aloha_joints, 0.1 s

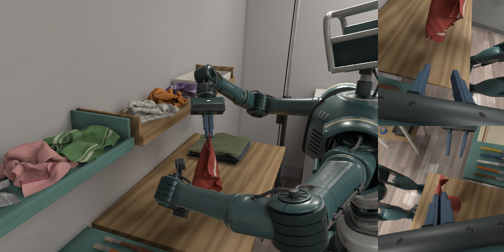R joints 82 7 -55 75 -79 99 -48, 451 71 1143, -27 51 -82, 88 47 0, 2. L joints 96 76 -110 101 -39 60 -83, 426 262 1001, 5 -77 -64, -100 -6 0, 40. Torso joints 426. Base. Camera 138 973 1509, 37 -87 -33, -92 -39 1
[1.682, 1.328, -1.917, 1.760, -0.681, 1.044, -1.446, 0.36, 1.427, 0.126, -0.951, 1.302, -1.384, 1.720, -0.845, 0.02, 0.426, 0.000, 0.000, 0.000]

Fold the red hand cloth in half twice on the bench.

[1.637, 1.335, -1.887, 1.737, -0.551, 1.065, -1.547, 0.36, 1.445, 0.096, -0.953, 1.221, -1.356, 1.776, -0.969, 0.00, 0.426, 0.000, 0.000, 0.000]
